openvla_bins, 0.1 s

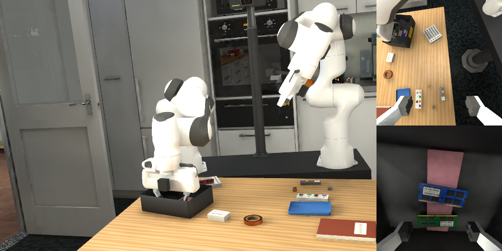R -54 244 1531, 9 98 19, 87 2 -49, 80. L 337 -85 1621, -40 86 32, 41 -15 90, 80. Camera 1440, -10 -97 -20

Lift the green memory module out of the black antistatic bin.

128 132 129 128 128 128 255 128 128 128 128 128 128 255
